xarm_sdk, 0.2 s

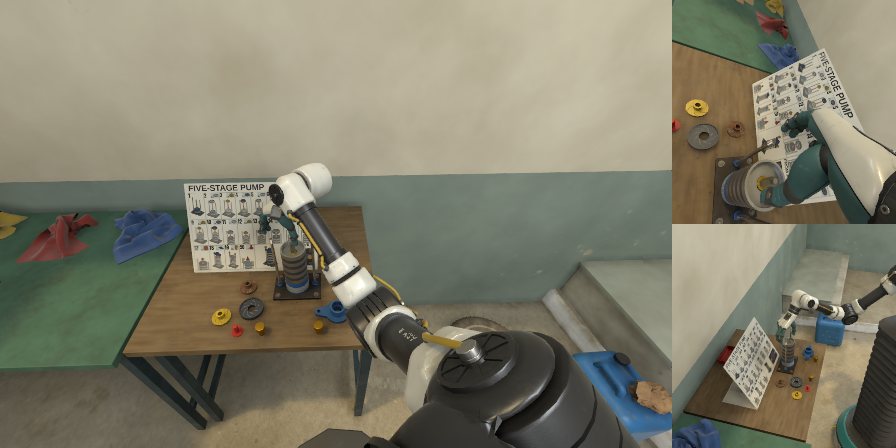R 575 -320 233, 0 1 -100, 95 30 1, 84, tips 15 -3 124, 24 97 126, 6 96 125, -10 40 66, -21 39 59. Base. Head -42 41. Camera 54 -62 756, 57 -50 -65, -67 -75 0
arm.set_servo_cartesian([574.6, -320.2, 232.6, 179.6, -0.7, 107.6])
arm.set_gripper_position(746)
arm.move_thumb(15.4, -2.7, 124.1)
arm.move_index(24.1, 96.8, 125.5)
arm.move_middle(6.2, 96.3, 125.3)
arm.move_ring(-9.7, 40.0, 65.6)
arm.move_little(-21.3, 38.8, 59.4)
base.move(0.0, 0.0, 0.0)
head.move(-41.7, 40.6)

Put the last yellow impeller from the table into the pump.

arm.set_servo_cartesian([604.5, -274.0, 212.4, 180.1, -0.5, 109.5])
arm.set_gripper_position(748)
arm.move_thumb(15.5, -2.6, 124.2)
arm.move_middle(6.2, 96.1, 125.3)
arm.move_ring(-9.7, 39.9, 65.1)
arm.move_little(-20.7, 39.5, 59.5)
base.move(0.0, -0.2, 0.0)
